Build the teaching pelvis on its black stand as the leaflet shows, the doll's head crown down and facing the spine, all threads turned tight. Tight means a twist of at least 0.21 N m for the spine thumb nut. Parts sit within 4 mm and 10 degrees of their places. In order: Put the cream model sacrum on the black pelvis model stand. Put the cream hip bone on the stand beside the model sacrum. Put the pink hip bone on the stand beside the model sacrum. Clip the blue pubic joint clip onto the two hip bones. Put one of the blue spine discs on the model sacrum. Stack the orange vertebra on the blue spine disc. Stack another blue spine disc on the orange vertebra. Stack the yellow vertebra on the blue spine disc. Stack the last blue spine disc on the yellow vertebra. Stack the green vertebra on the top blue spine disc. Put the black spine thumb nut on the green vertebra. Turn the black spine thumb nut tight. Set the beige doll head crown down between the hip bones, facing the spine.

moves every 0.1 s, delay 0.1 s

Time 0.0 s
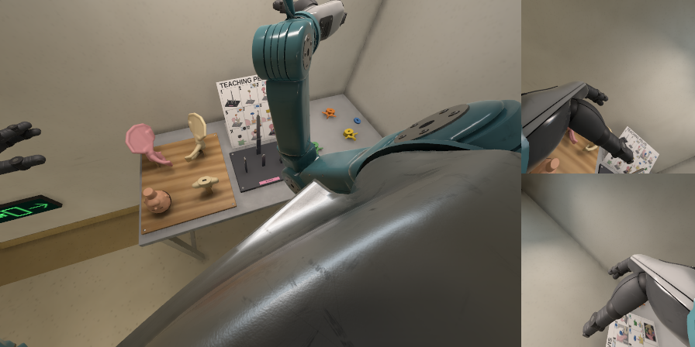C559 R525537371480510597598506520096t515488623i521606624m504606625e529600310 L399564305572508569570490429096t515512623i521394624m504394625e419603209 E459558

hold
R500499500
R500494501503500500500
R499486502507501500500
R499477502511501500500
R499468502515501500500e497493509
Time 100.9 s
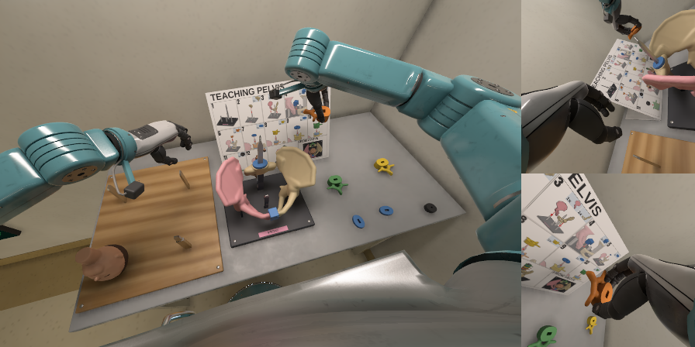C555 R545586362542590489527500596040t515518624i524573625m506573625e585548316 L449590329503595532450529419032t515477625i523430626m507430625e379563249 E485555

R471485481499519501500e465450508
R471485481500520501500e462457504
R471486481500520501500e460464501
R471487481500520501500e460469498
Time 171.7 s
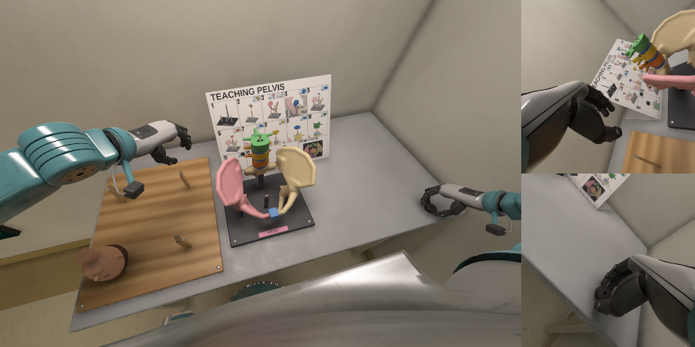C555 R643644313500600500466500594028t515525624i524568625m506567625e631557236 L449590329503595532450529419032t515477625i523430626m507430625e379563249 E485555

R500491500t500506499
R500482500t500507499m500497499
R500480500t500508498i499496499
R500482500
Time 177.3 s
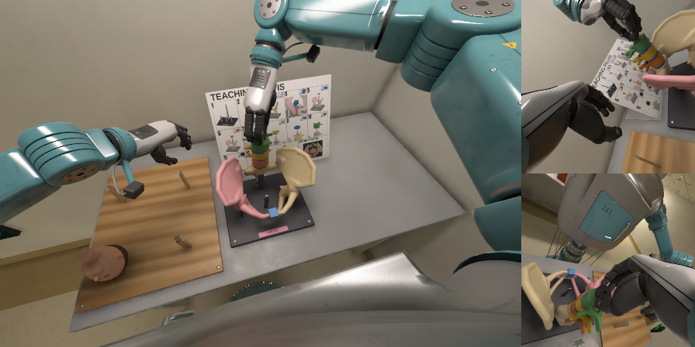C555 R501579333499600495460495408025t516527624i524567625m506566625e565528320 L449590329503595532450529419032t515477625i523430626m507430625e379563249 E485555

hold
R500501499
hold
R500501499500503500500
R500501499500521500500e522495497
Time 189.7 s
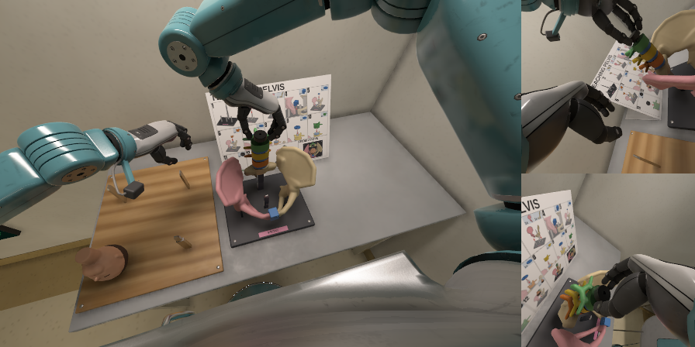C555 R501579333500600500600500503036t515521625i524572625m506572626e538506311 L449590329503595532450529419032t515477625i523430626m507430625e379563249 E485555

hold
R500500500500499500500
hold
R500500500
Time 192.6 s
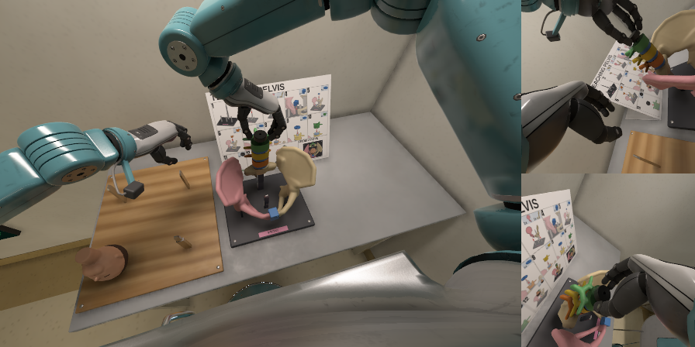C555 R501579333500600500600500503036t515521625i524572625m506572626e538506311 L449590329503595532450529419032t515477625i523430626m507430625e379563249 E485555

R500500500500501500500
hold
hold
R500500500500499500500
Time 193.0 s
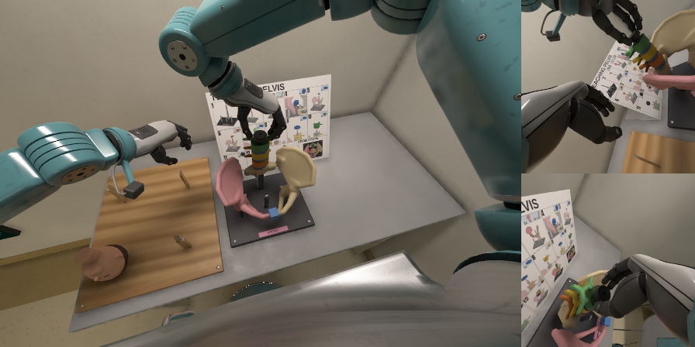C555 R501579333500600500600500503036t515521625i524572625m506572626e538506311 L449590329503595532450529419032t515477625i523430626m507430625e379563249 E485555

hold
hold
R500500500500501500500
hold
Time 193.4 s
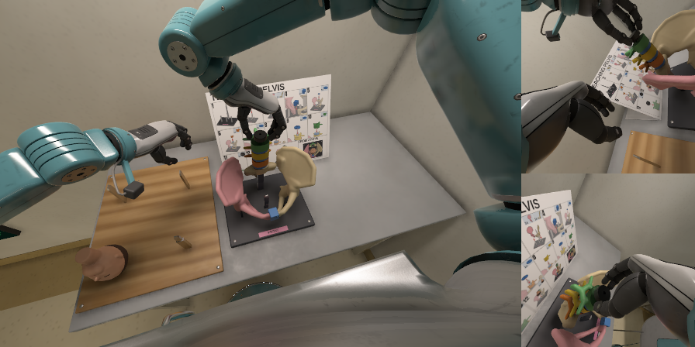C555 R501579333500600500600500504036t515521625i524572625m506572626e539506311 L449590329503595532450529419032t515477625i523430626m507430625e379563249 E485555

hold
R500500500500499500500
hold
hold
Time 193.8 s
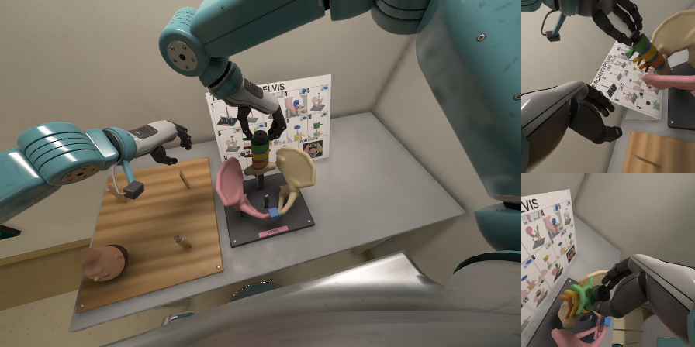C555 R501579333500600500600500503036t515521625i524572625m506572626e538506311 L449590329503595532450529419032t515477625i523430626m507430625e379563249 E485555

R500500500500501500500
hold
hold
R500500500500499500500
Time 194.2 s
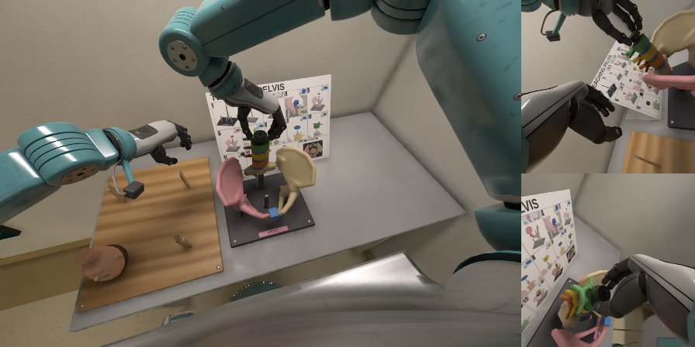C555 R501579333500600500600500503036t515521625i524572625m506572626e538506311 L449590329503595532450529419032t515477625i523430626m507430625e379563249 E485555

hold
hold
hold
R500500500500501500500
hold
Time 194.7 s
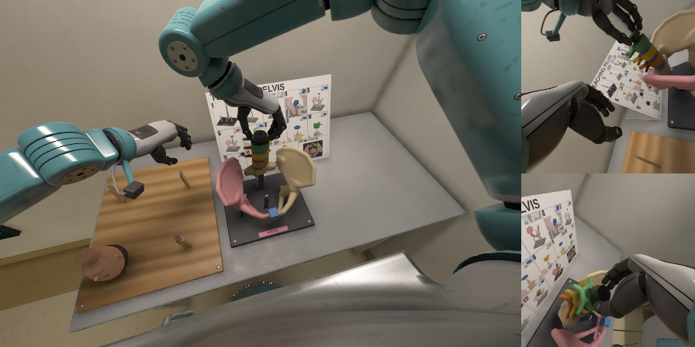C555 R501579333500600500600500503036t515521625i524572625m506572626e539506311 L449590329503595532450529419032t515477625i523430626m507430625e379563249 E485555

hold
R500500500500499500500
hold
hold
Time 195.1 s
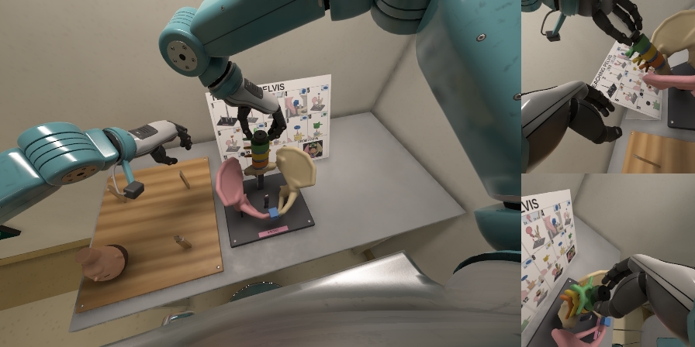C555 R501579333500600500600500503036t515521625i524572625m506572626e539506311 L449590329503595532450529419032t515477625i523430626m507430625e379563249 E485555

R500500500500501500500
hold
hold
R500500500500499500500
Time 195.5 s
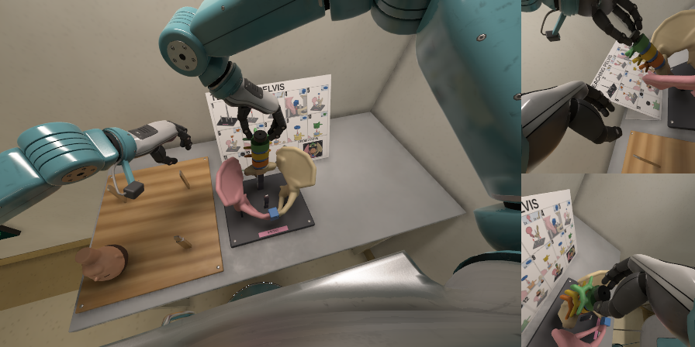C555 R501579333500600500600500503036t515521625i524572625m506572626e539507311 L449590329503595532450529419032t515477625i523430626m507430625e379563249 E485555

hold
hold
R500500500500501500500
hold
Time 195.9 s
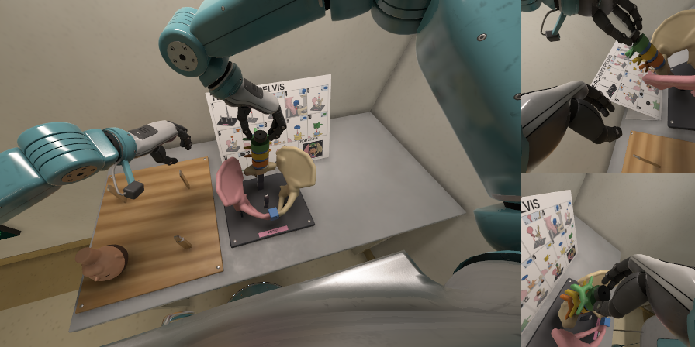C555 R501579333500600500600500504036t515521625i524572625m506572626e539506311 L449590329503595532450529419032t515477625i523430626m507430625e379563249 E485555

hold
R500500500500499500500
hold
hold
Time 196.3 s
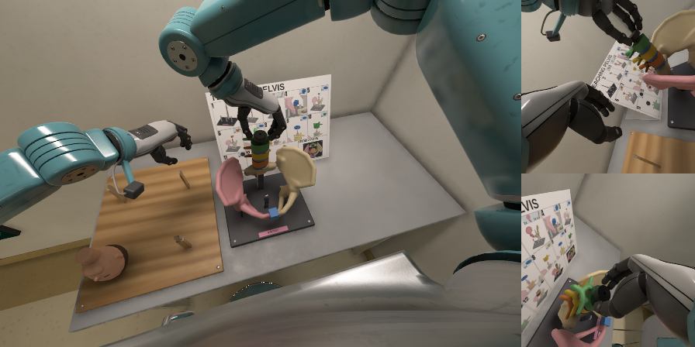C555 R501579333500600500600500503036t515521625i524572625m506572626e539507311 L449590329503595532450529419032t515477625i523430626m507430625e379563249 E485555

R500500500500501500500
hold
hold
R500500500500499500500
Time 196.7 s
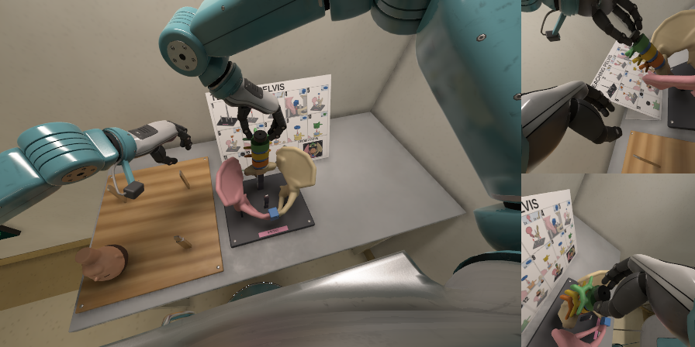C555 R501579333500600500600500503036t515521625i524572625m506572626e539507311 L449590329503595532450529419032t515477625i523430626m507430625e379563249 E485555

hold
hold
hold
R500500500500501500500
hold
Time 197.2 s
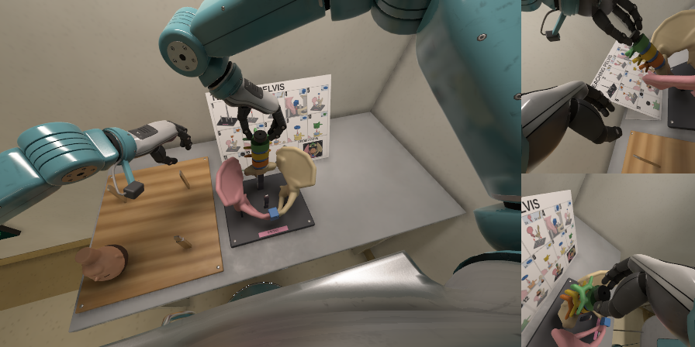C555 R501579333500600500600500503036t515521625i524572625m506572626e539506311 L449590329503595532450529419032t515477625i523430626m507430625e379563249 E485555

hold
R500500500500499500500
hold
R500500500
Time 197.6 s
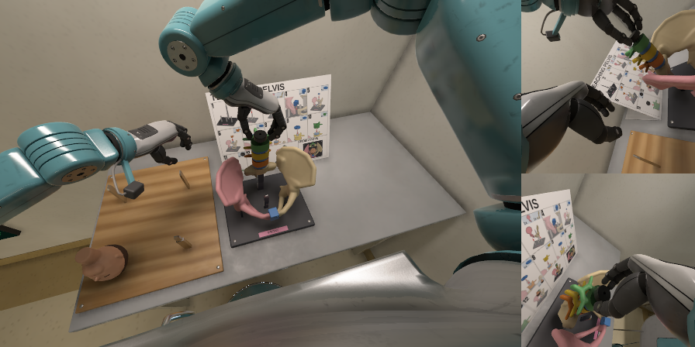C555 R501579333500600500600500503036t515521625i524572625m506572626e539507311 L449590329503595532450529419032t515477625i523430626m507430625e379563249 E485555

R500500500500501500500
hold
hold
R500500500500499500500
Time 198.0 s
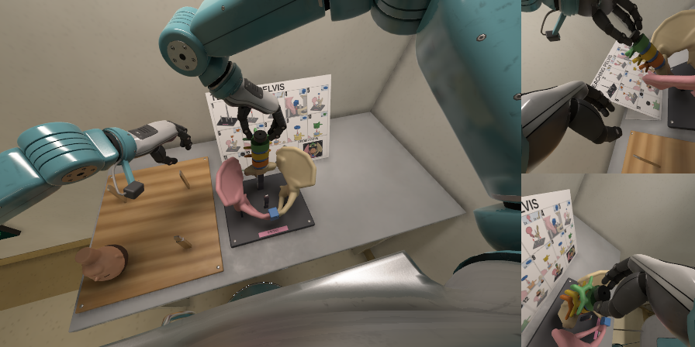C555 R501579333500600500600500503036t515521625i524572625m506572626e539507311 L449590329503595532450529419032t515477625i523430626m507430625e379563249 E485555

hold
hold
R500500500500501500500
hold
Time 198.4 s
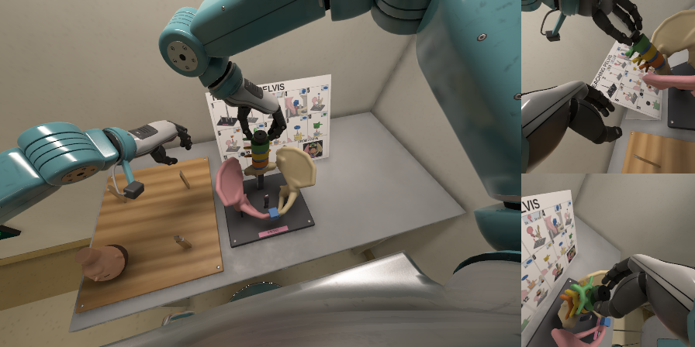C555 R501579333500600500600500504036t515521625i524572625m506572626e539507311 L449590329503595532450529419032t515477625i523430626m507430625e379563249 E485555

hold
R500500500500499500500
hold
R500500500
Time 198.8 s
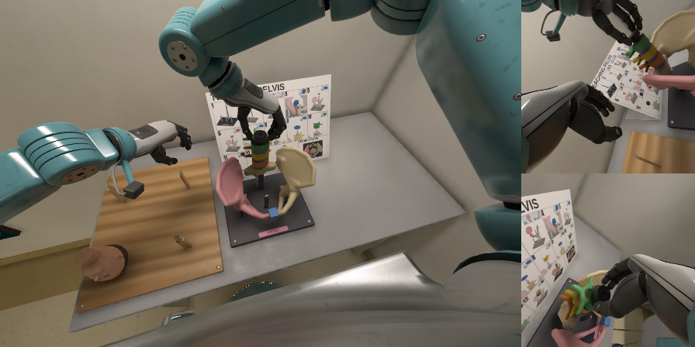C555 R501579333500600500600500503036t515521625i524572625m506572626e539507311 L449590329503595532450529419032t515477625i523430626m507430625e379563249 E485555

R500500500500501500500
hold
hold
R500500500500499500500
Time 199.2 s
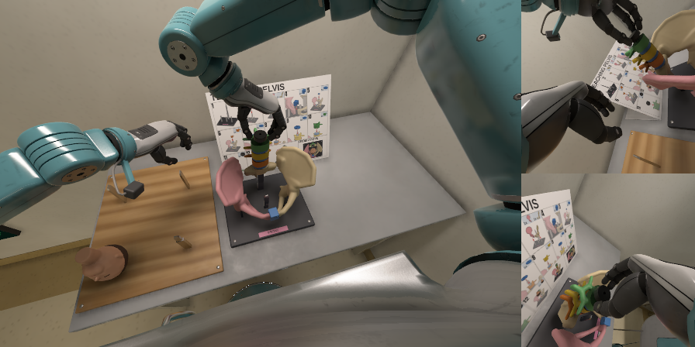C555 R501579333500600500600500503036t515521625i524572625m506572626e539507311 L449590329503595532450529419032t515477625i523430626m507430625e379563249 E485555

hold
hold
R500500500500501500500
hold
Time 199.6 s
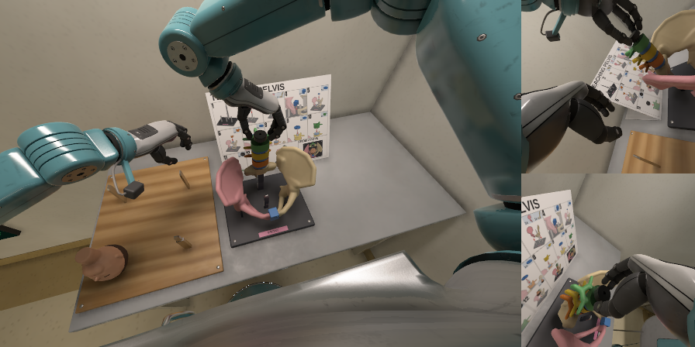C555 R501579333500600500600500503036t515521625i524572625m506572626e539507311 L449590329503595532450529419032t515477625i523430626m507430625e379563249 E485555

hold
R500500500500499500500
hold
R500500500
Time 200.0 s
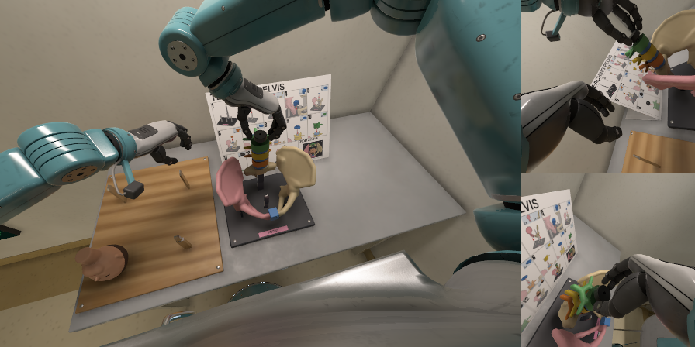C555 R501579333500600500600500503036t515521625i524572625m506572626e539507312 L449590329503595532450529419032t515477625i523430626m507430625e379563249 E485555

hold
R500500500500501500500
hold
hold
R500500500500499500500
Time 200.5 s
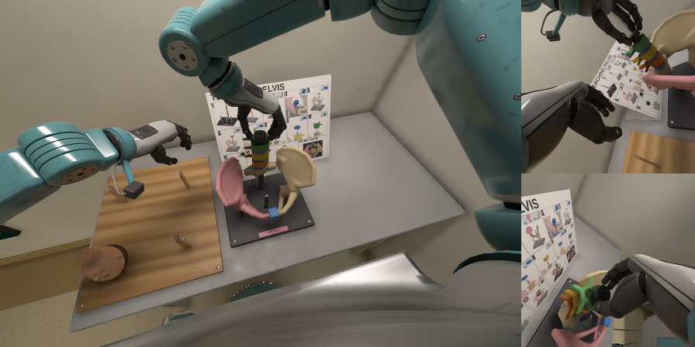C555 R501579333500600500600500503036t515521625i524572625m506572626e539507312 L449590329503595532450529419032t515477625i523430626m507430625e379563249 E485555

hold
R500500500
R500500500500501500500
hold
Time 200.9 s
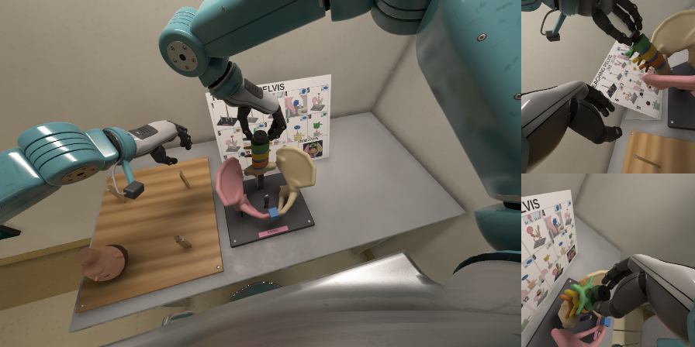C555 R501579333500600500600500504036t515521625i524572625m506572626e539507312 L449590329503595532450529419032t515477625i523430626m507430625e379563249 E485555

hold
R500500500500499500500
hold
hold
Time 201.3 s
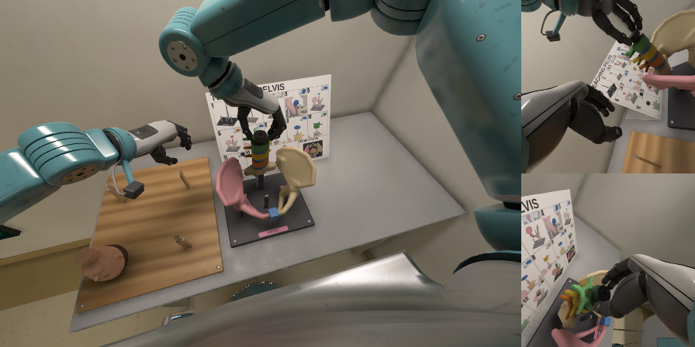C555 R501579333500600500600500503036t515521625i524572625m506572626e539507312 L449590329503595532450529419032t515477625i523430626m507430625e379563249 E485555

R500500500500501500500
hold
hold
R500500500500499500500
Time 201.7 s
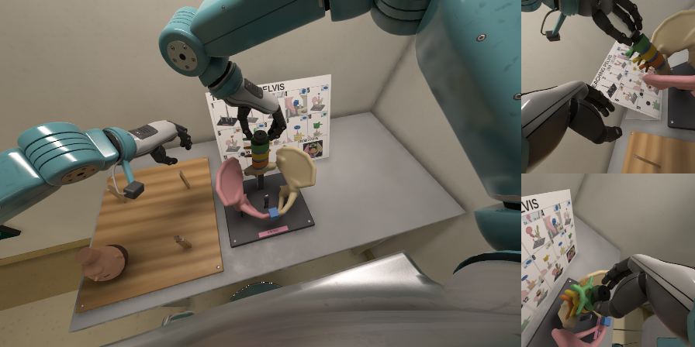C555 R501579333500600500600500503036t515521625i524572625m506572626e539507312 L449590329503595532450529419032t515477625i523430626m507430625e379563249 E485555

hold
hold
R500500500500501500500
hold
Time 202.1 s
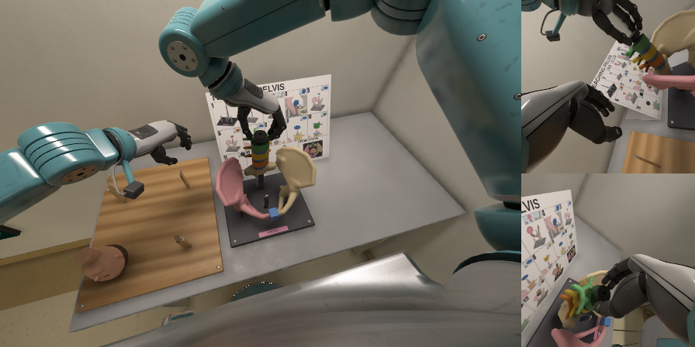C555 R501579333500600500600500504036t515521625i524572625m506572626e539507312 L449590329503595532450529419032t515477625i523430626m507430625e379563249 E485555

hold
R500500500500499500500
hold
R500500500
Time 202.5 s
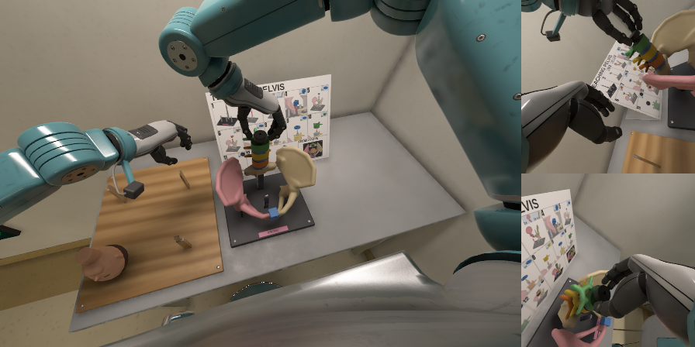C555 R501579333500600500600500503036t515521625i524572625m506572626e539507312 L449590329503595532450529419032t515477625i523430626m507430625e379563249 E485555

R500500500500501500500
hold
hold
R500500500500499500500
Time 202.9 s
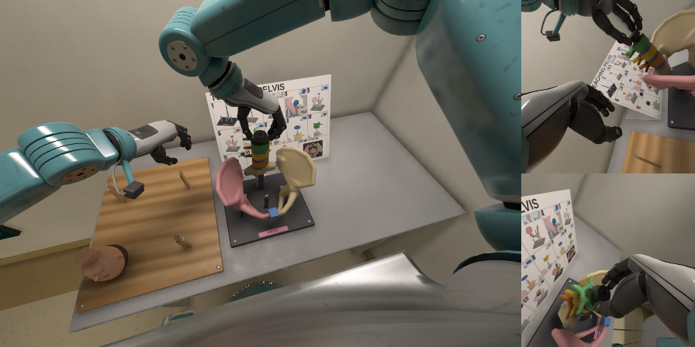C555 R501579333500600500600500503036t515521625i524572625m506572626e539507312 L449590329503595532450529419032t515477625i523430626m507430625e379563249 E485555

hold
R500500500
R500500500500501500500
hold
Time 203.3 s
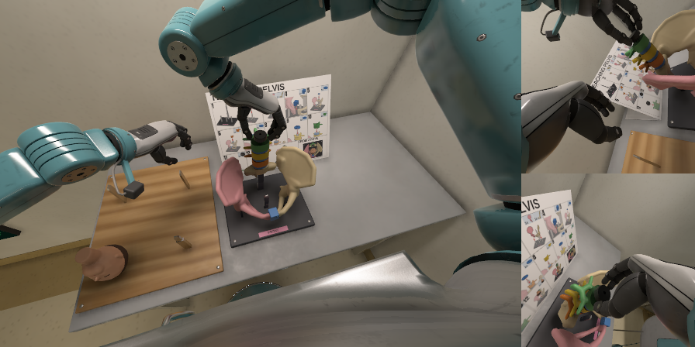C555 R501579333500600500600500504036t515521625i524572625m506572626e539507312 L449590329503595532450529419032t515477625i523430626m507430625e379563249 E485555

hold
R500500500500499500500
hold
R500500500
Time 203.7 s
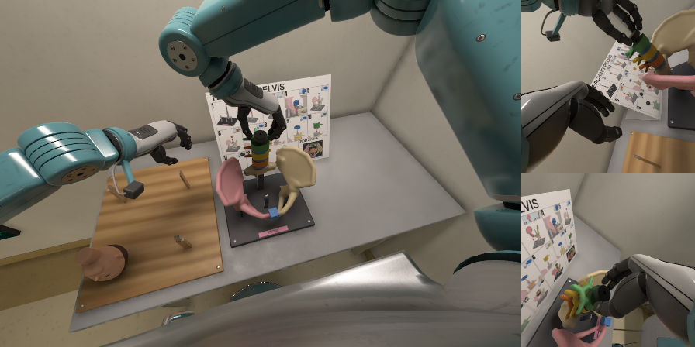C555 R501579333500600500600500503036t515521625i524572625m506572626e539507312 L449590329503595532450529419032t515477625i523430626m507430625e379563249 E485555

R500500500500501500500
hold
hold
R500500500500499500500
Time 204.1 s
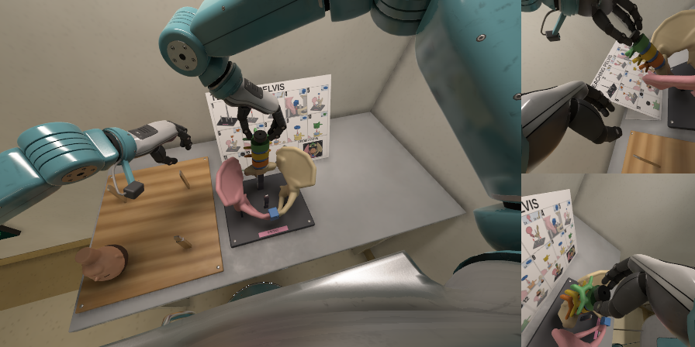C555 R501579333500600500600500503036t515521625i524572625m506572626e539507312 L449590329503595532450529419032t515477625i523430626m507430625e379563249 E485555

hold
R500500500
R500500500500501500500
hold
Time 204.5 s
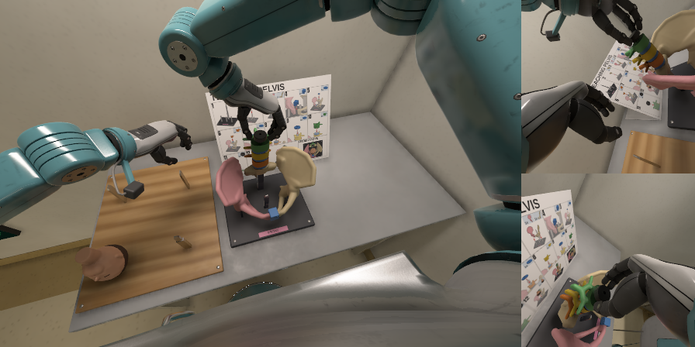C555 R501579333500600500600500504036t515521625i524572625m506572626e539507312 L449590329503595532450529419032t515477625i523430626m507430625e379563249 E485555

hold
R500500500500499500500
hold
R500500500
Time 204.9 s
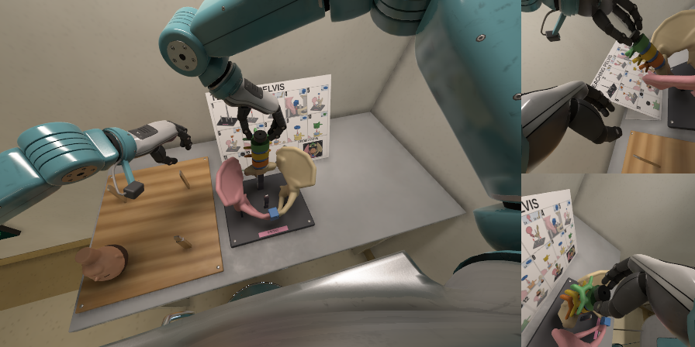C555 R501579333500600500600500503036t515521625i524572625m506572626e539507312 L449590329503595532450529419032t515477625i523430626m507430625e379563249 E485555

R500500500500501500500
hold
hold
R500500500500499500500
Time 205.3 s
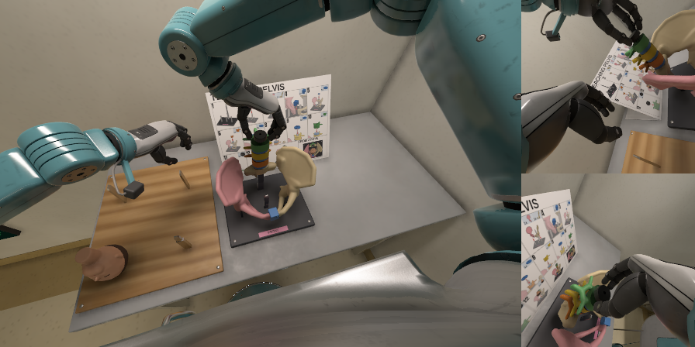C555 R501579333500600500600500503036t515521625i524572625m506572626e539507312 L449590329503595532450529419032t515477625i523430626m507430625e379563249 E485555

hold
R500500500
R500500500500501500500
hold
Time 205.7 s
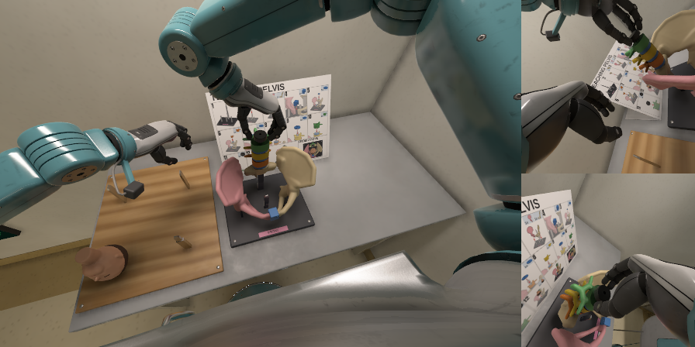C555 R501579333500600500600500504036t515521625i524572625m506572626e539507312 L449590329503595532450529419032t515477625i523430626m507430625e379563249 E485555

hold
R500500500500499500500
hold
R500500500
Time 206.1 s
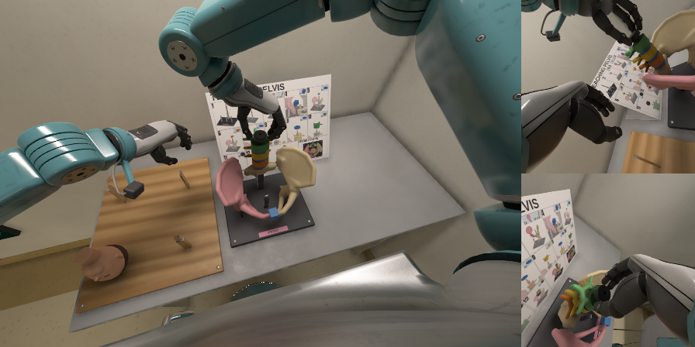C555 R501579333500600500600500503036t515521625i524572625m506572626e539507312 L449590329503595532450529419032t515477625i523430626m507430625e379563249 E485555

R500500500500501500500
hold
hold
R500500500500499500500
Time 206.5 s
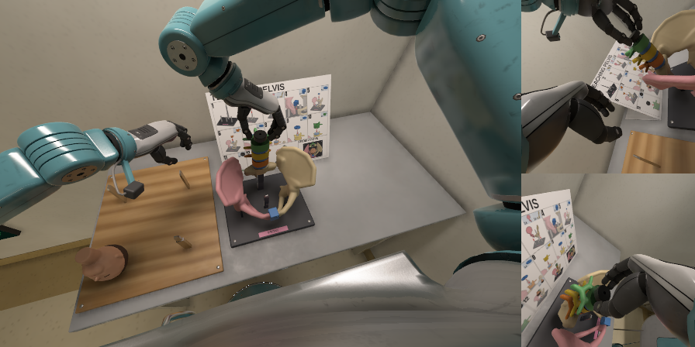C555 R501579333500600500600500503036t515521625i524572625m506572626e539507312 L449590329503595532450529419032t515477625i523430626m507430625e379563249 E485555

hold
hold
R500500500500501500500
hold
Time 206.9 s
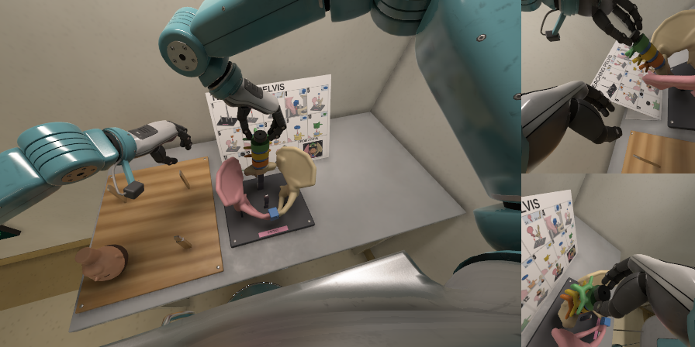C555 R501579333500600500600500503036t515521625i524572625m506572626e539507312 L449590329503595532450529419032t515477625i523430626m507430625e379563249 E485555

hold
R500500500500499500500
hold
R500500500
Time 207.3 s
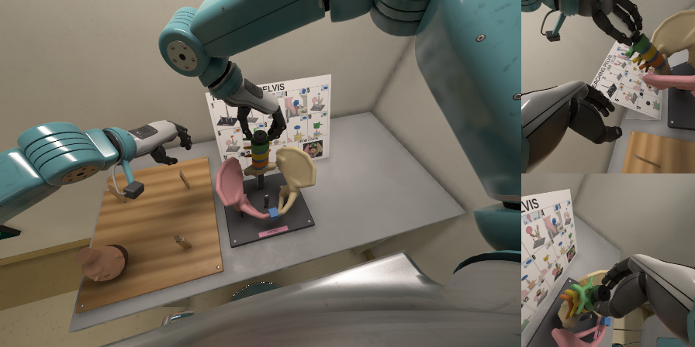C555 R501579333500600500600500503036t515521625i524572625m506572626e539507312 L449590329503595532450529419032t515477625i523430626m507430625e379563249 E485555

R500500500500501500500
hold
hold
R500500500500499500500
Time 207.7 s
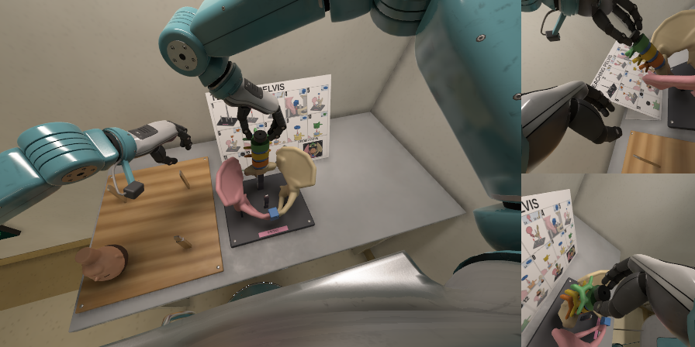C555 R501579333500600500600500503036t515521625i524572625m506572626e539507312 L449590329503595532450529419032t515477625i523430626m507430625e379563249 E485555

hold
hold
R500500500500501500500
hold
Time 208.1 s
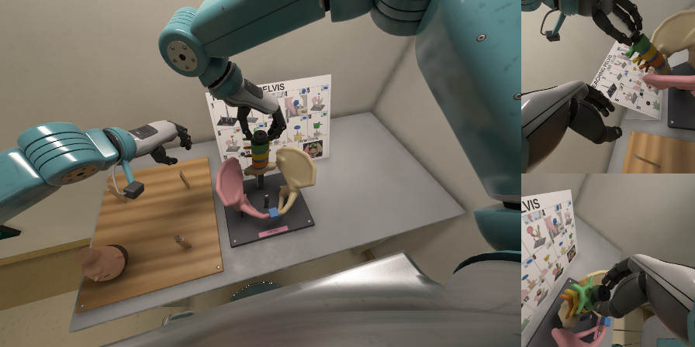C555 R501579333500600500600500503036t515521625i524572625m506572626e539507312 L449590329503595532450529419032t515477625i523430626m507430625e379563249 E485555

hold
R500500500500499500500
hold
hold
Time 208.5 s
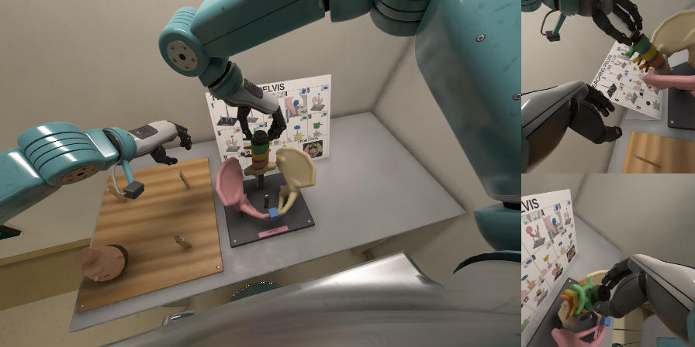C555 R501579333500600500600500503036t515521625i524572625m506572626e539507312 L449590329503595532450529419032t515477625i523430626m507430625e379563249 E485555

R500500500500501500500
hold
hold
R500500500500499500500
